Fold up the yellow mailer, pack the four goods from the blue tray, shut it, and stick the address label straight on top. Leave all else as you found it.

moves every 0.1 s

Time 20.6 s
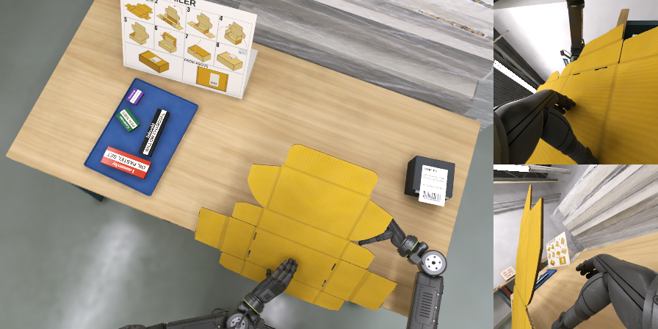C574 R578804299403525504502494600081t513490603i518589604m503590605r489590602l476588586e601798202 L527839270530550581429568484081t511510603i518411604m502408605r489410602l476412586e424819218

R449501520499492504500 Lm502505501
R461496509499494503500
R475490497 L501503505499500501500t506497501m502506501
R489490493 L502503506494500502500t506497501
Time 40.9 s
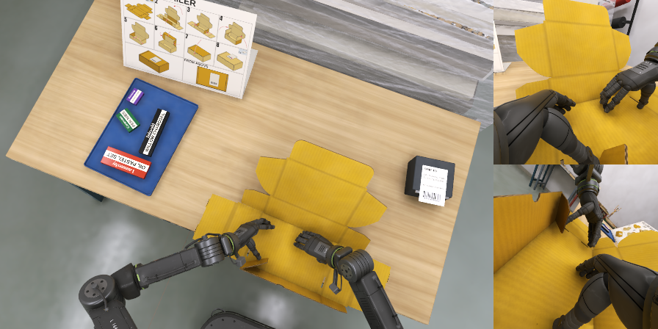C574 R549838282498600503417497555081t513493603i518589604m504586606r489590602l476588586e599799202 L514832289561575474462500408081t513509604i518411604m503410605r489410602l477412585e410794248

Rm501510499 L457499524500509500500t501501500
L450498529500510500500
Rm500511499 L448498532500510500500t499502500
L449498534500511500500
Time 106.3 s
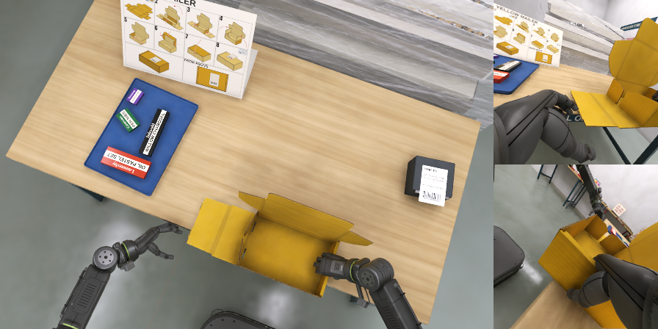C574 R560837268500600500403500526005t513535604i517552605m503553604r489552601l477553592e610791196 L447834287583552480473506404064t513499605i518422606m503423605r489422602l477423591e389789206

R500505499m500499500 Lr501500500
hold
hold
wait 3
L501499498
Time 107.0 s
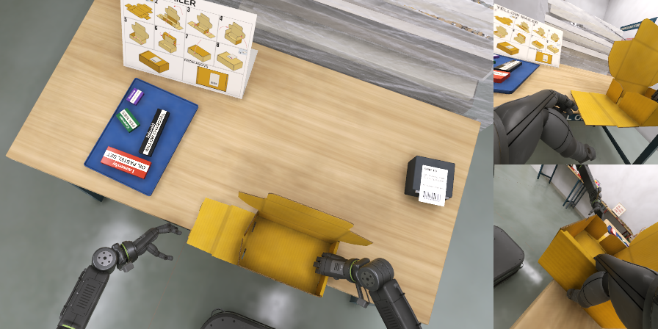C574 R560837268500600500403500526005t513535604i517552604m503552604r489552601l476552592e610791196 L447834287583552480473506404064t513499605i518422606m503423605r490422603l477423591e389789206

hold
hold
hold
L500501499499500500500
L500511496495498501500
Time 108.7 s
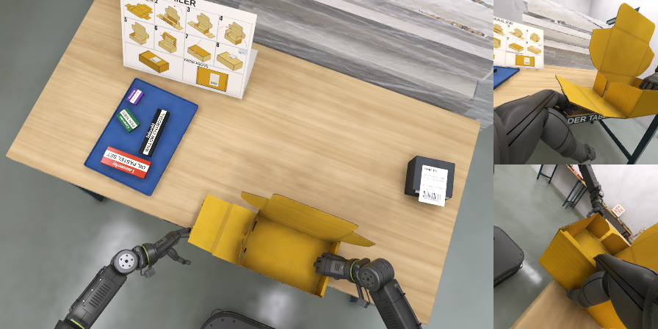C574 R560837268500600500403500526005t513535604i517552604m503552604r489552601l476552592e610791196 L462833284576561477462513409064t513499605i517423606m503423605r490422603l477423591e387786211

L515477509517518506500
L516479508517518505500
L516480508518518505500
L517481508518519505500
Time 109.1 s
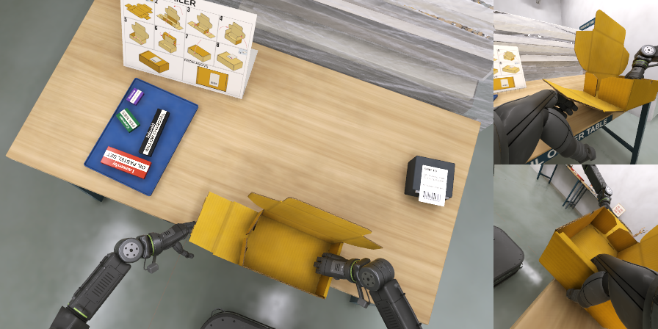C574 R560837268500600500403500526005t513534604i517552604m503552604r489552601l476552592e610791196 L466826287566571475443526422064t513499605i517423606m503423605r490422603l477423591e388786218

L517481508518519505500i501500499
L519482506518518504500
L521482505518518502500
L523483504519518501500e512507521
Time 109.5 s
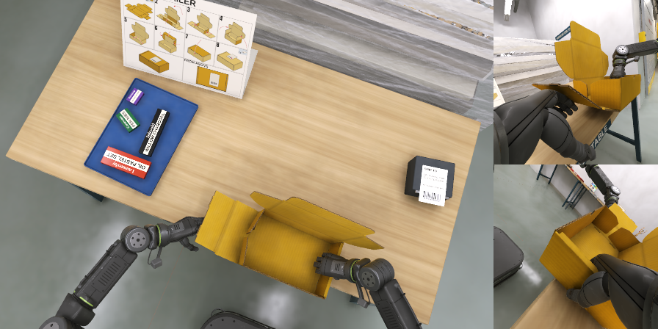C574 R560837268499600500403499526005t513535604i517553604m503552604r489552601l476552592e610791196 L472821289558578477428537442063t513499605i518424605m503423605r490422603l477423591e391787225

L524484503519518500500i500499500e514509521
L526485503519518499500e516510521
L527485502518518499500
L529487501518519499500
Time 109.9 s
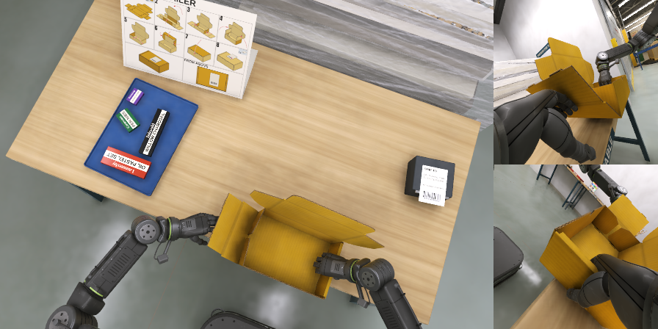C574 R560837268499600500403499526005t513535604i517553604m503553604r489552601l476552592e610791196 L480816291554582483418547466063t513499605i518424605m503423605r490422603l477423591e395790232

L532489500517519498500i500498500
L534490499517520498500i500497501
L537491498517520498500
L541494495516520501500
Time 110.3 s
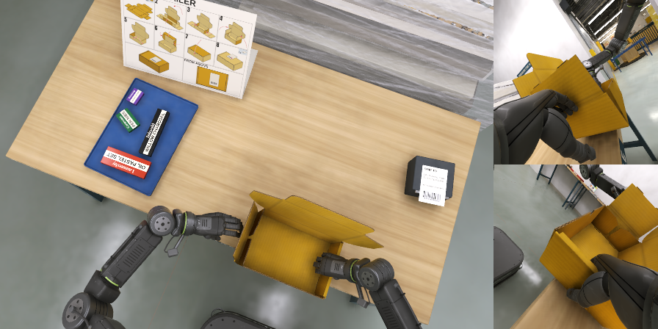C574 R560837268499600500403499526005t513535604i517553604m503553604r489552601l476552592e610791196 L490813291553584487415552494063t513499605i518424606m503423605r490422603l477422591e403795239

Rt501512495i500492497 L545499493514520505500i500496499
L542510492511519510500
L537522491508517515500i501489499
Rt501517494i500497500 L529530491506512517500i502481500m500491502
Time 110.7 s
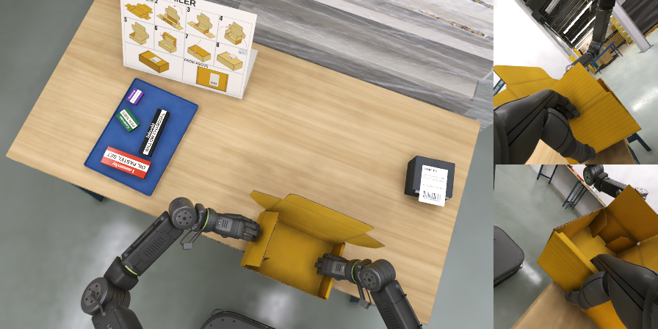C574 R561837267499600501403499526009t514529605i517547602m503552604r489552601l476552592e611791195 L500814290544589489413545519049t513499605i517440605m503435603r490430602l477422591e413797248

L522530492505507517500i502474499m501485502r500491500
R494504501t500524492i500501501 L515523493503504513500i502466499m500479503r500488500
Rt501524492m500499500 Li502469496r500493499
Rt500518494i500497499 Li500497499m500497500r500499500
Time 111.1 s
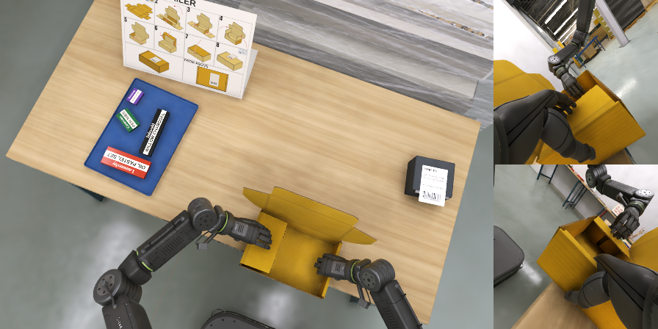C574 R561837268500600500403500526007t514530605i518549604m503552604r489552601l477552592e610791195 L506821288529595490409531527071t513499605i519412603m503418605r490421602l477422591e418797252

Ri500496499 Li499509502m500501500
L499501500i499512503m500503500r500501500
Li499508501m500504500
Ri499495498 L501503500501501504500t500496500i500507500m500505500r500505500l500505501e501494507
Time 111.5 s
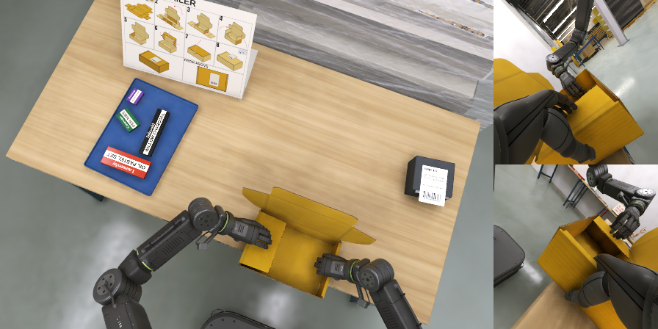C574 R560837268501600500403501526007t514531605i518548604m503551604r489552601l476552592e610791196 L506822288528595491408530527067t512499605i518420605m503419605r490422602l477422591e419797252

L504507500504503511500m500505500r500506500l500505501e503485517
L504512501506504516500t500496500i500506500m500505500r500506500l500505500e505479523
L503515501506505518500t500496500i500507501m500505501r500505500l500501499e506478523
L500516501506505516500t500496500m500505501r500505500l500499499e506480520
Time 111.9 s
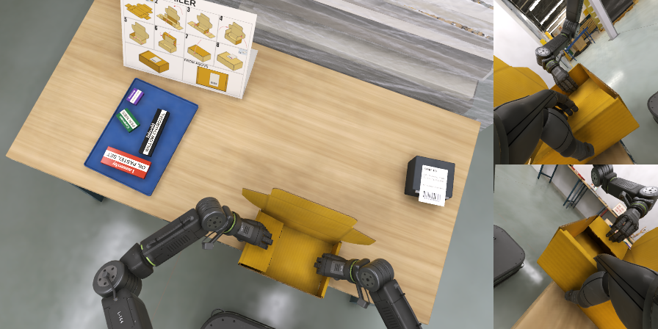C574 R560837268501600500403501526006t514531605i517548604m503551604r489552601l476552592e610791196 L507825289515599495406516531057t513495605i518427605m503424605r490429602l478431593e420792258

L498516501505504514500t500496500i499500500m500499500r500505500l499498498e507485515
L497515501505504511500t500496500i500498500m500498500r500505500e506490511
L497514500503504508500t500496500r499500500e505493507
L497513500502504505500t500496500r500499500l500502499e504495505
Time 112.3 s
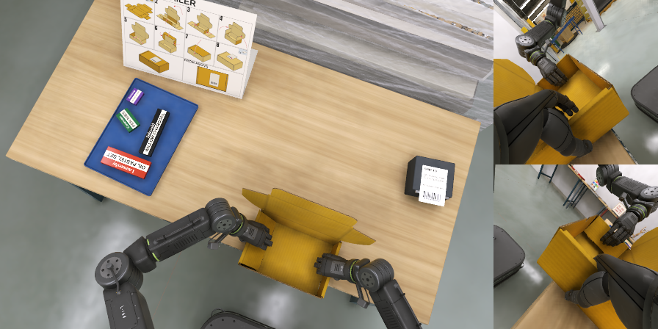C574 R560837268501600500403501526006t514531605i517548604m503551604r489552601l476552592e610791196 L506830289501600499407501536052t513490605i518427605m503424605r490432602l477430592e421788262

L496511500501504503500t500496500l500505500e502495504
L496510501500504501500t500496500l500506500e502497503
L496509501500504500500t500496500l500506500
L497507501500504500500t500496500l500506500
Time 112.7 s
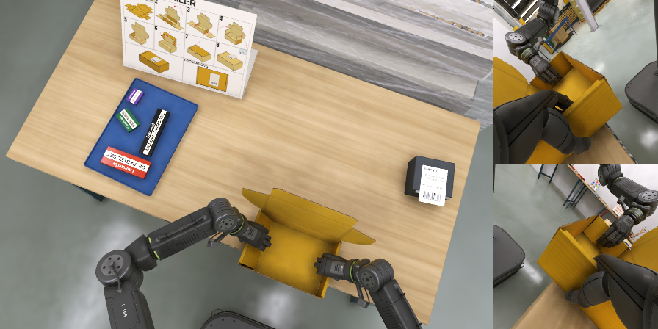C574 R560837268501600500403501526006t514531605i517548604m503551604r489552601l476552592e610791196 L505833289499600500408499540048t513485605i518426605m503424605r490430602l477436591e422786263

L498505501500504500500t500496500l500506500
Rt500516494 L498504500l500500501
L497503501500502500500t500496500l500499500
hold
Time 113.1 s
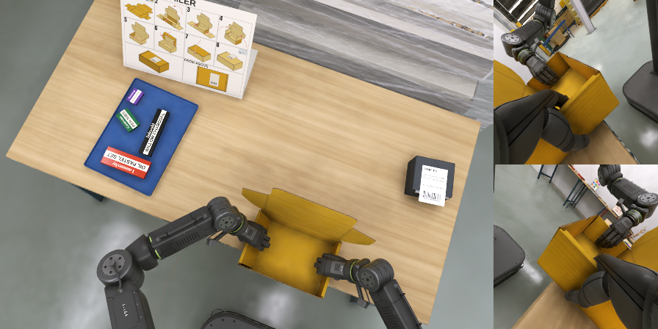C574 R560837268501600500403501526006t514531605i517548604m503551604r489552601l476552592e610791196 L504834290499600500410499544044t513481605i518427605m503424605r490431602l477437592e422787263

L498502500t500496500
Lt500496500
Lt500496500
Lt500496500
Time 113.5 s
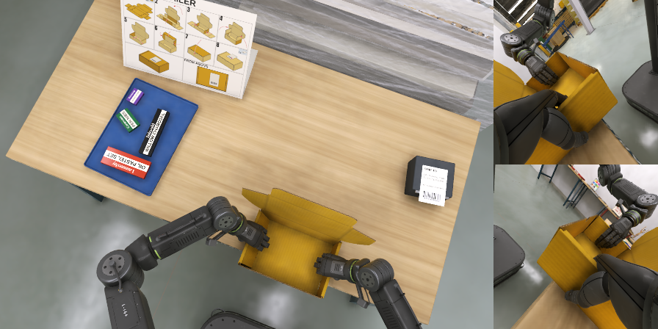C574 R560837268501600500403501526006t514531605i517548604m503551604r489552601l476552592e610791196 L504835290499600500410499544039t513477605i518426605m503424605r490431602l476437591e422787263

hold
Lt500497500
Lt500497500
Lt500497500
Lt500495498i500503500m500502500l500492500
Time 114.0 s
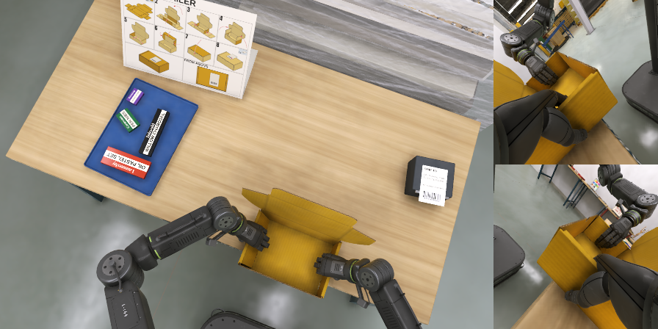C574 R560837268501600500403501526006t514531605i517548604m503551604r489552601l476552592e610791196 L504835290499600500410499544036t513473605i518426605m503424605r490431602l476437591e422787263

Ri500494498 Lt502481492i499511499m500506499r500502500
Lt504470484i499519498m500510499r500504500
Lt504468482i499520497m500509498
Lt504469483i500518497m500508499r500505500l501503500
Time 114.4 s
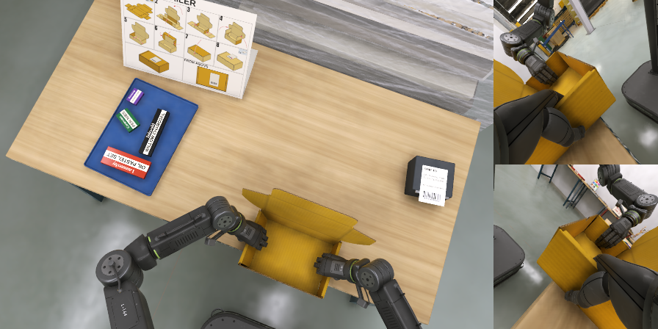C574 R560837268501600500403501526007t514530605i517548604m503551604r489552601l476552592e610791196 L503835290499600500410499544023t513468603i517432605m503432604r490434602l476429592e422787263

Ri500495498 Li500519497r500505500
hold
Lr500501500
Lr500497500
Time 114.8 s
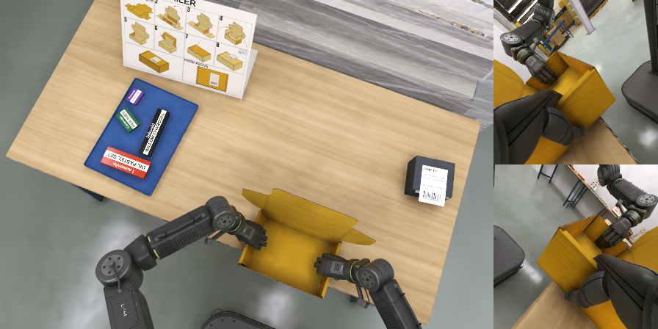C574 R560837268500600500403500526007t514530605i517548603m503551604r489552601l476552592e610791196 L503835290499600500410499544020t514467603i518435605m503435604r490436602l477433592e422787263

hold
Lt503472484i499515497r500498500
Lt501486494i500507499m500501500r500501500
Lt500501500i500499500m500499500r500502500
Lr500501500l500499500
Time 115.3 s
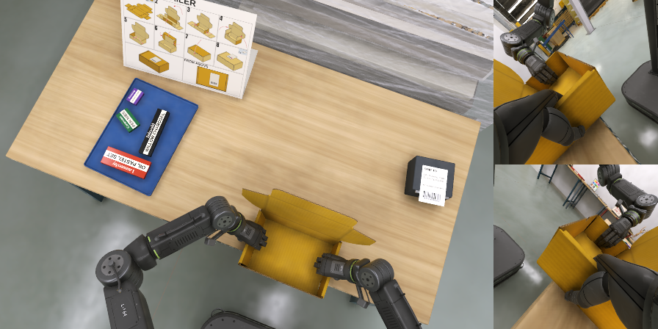C574 R560837268500600500403500526007t514530605i517548603m503551604r489552601l476552592e610791196 L503835290499600500410499544021t513468603i518435605m503435604r490434602l477433592e422787263

Lt500501500i500498500m500498500r500499500l500498500
Lt500500499i500498500m500497500r500497500l500497500
Li500498500m500497500l500497500
Li500498500r500499500l500499500
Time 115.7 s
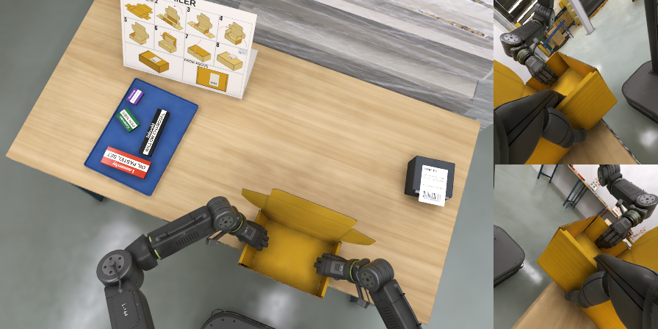C574 R560837268501600500403501526007t514530605i517548604m503551604r489552601l476552592e610791196 L504835290499600500410499544029t513473604i518431605m503432604r490433602l477430592e422787263

Lr500502500l500502500
Lt500497499r500504500l500504500
Ri500494498 Lr500504500l500505500
Lt500496499i500501500r500504500l500503500
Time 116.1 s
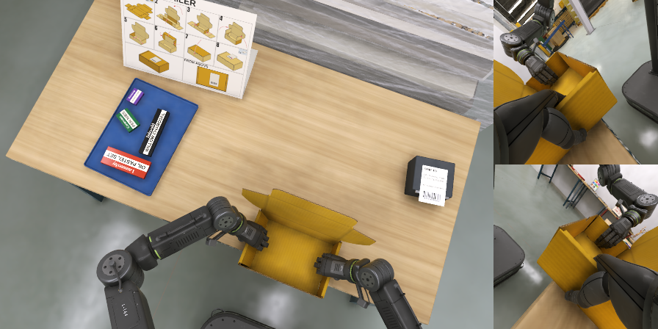C574 R560837268501600500403500526006t514530605i517548604m503551604r489552601l476552592e610791196 L504835290499600500410499544030t513473603i518430605m503431604r490434602l477433592e422787263

Ri500494497 Lm500501500
Lm500502500r500504500
Rt500515495 Lt501495499i500502500m500504500
Li500503500m500504500
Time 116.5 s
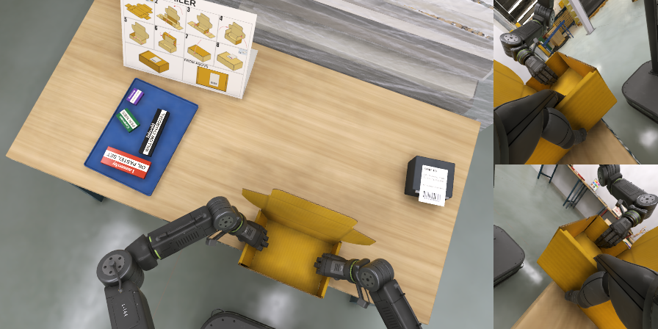C574 R560837268500600500403500526006t514530605i517548603m503551604r489552601l476552592e610791196 L504835290499600500410499544028t513472603i518431605m503433604r490436602l477434592e422787263

Li500504500m500504500r500503499
Li500504500
Lt500495498m500503500
Lm500503500
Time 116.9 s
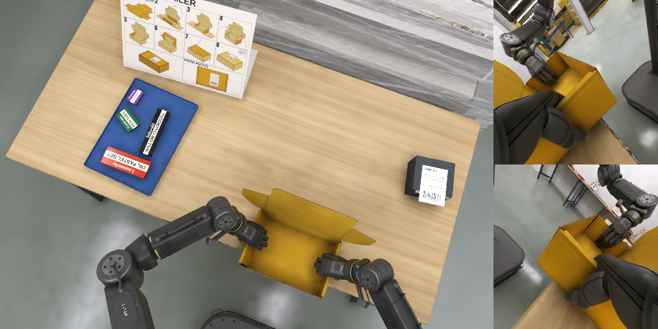C574 R560837268500600500403500526007t514530605i517548603m503551604r489552601l476552592e610791196 L504835290499600500410499544024t514472603i518434605m503436605r490438602l477434592e422787263

Lt500493498i500506499l499504500
Lt502480492i500513498m500505499r500503500
Lt504469484i499519496m501509498r500504500
Lr500504500l500501500
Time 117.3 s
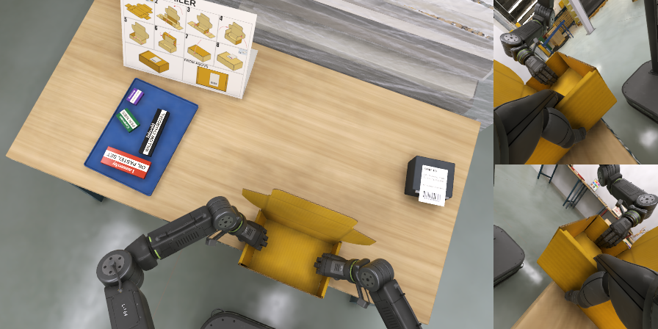C574 R560837268500600500403500526007t514530605i517548603m503551604r489552601l476552592e610791196 L504835290499600500410499544020t514470603i518437605m503438605r489439602l477438592e422787263

Lt504470483i499518495m500509497r500505499l500502500
Lt504470483i500517495r500505499l500503500
L502499499t504471484m500507498
Li500514496r500503500
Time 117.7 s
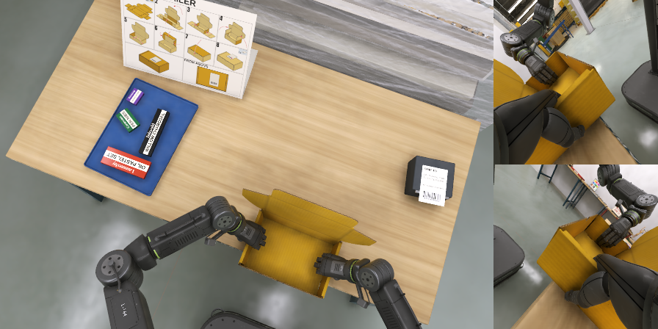C574 R560837268500600500403500526007t514530605i517548603m503551604r489552601l476552592e610791196 L503835290499600500410499544011t513467602i518443604m503443603r489444601l477440592e422787263

Lm500503499
Li499511497r500502500
Lr500499500
Lm500502500r500498501
Lt503478488i500509497
Lt501491497i500503499m500501500r500501500
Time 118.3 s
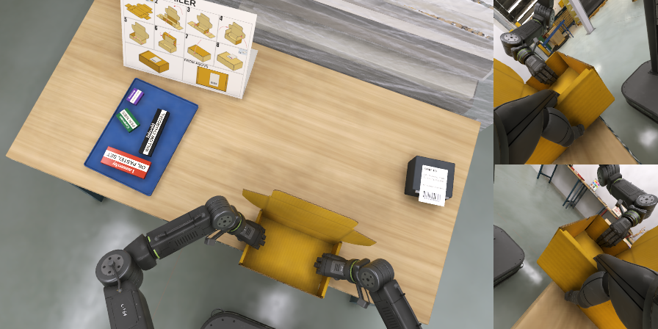C574 R560837268500600500403500526007t514530605i517548603m503551604r489552601l476552592e610791195 L503835290499600500410499544009t513466602i518444604m503445604r489444602l477441592e422787263

Lt500501500i500499500m500500499
Lt500501500m500498500r500500499l500498500
Lt500500499i500497500m500497500r500498500l500497500
Lt500499499i500497500m500496500r500497500l500496500
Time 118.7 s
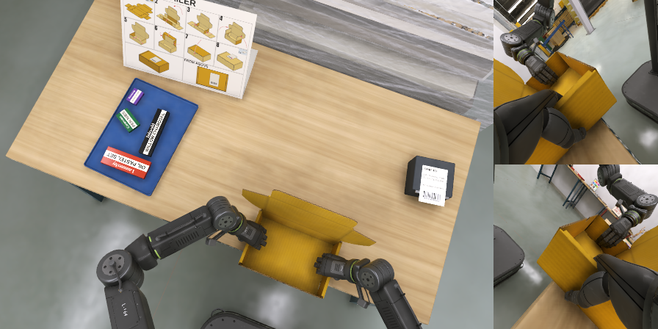C574 R560837268500600500403500526007t514530605i517548603m503551604r489552601l476552592e610791196 L504835290499600500410499544016t513471603i518443604m503443603r489444601l477439592e422787263

Ri500494498 Li500499500m500499500l500499500
Li500501500m500501500
Lt500497499i500503500m500503500
Lm500503500
Lt500496498
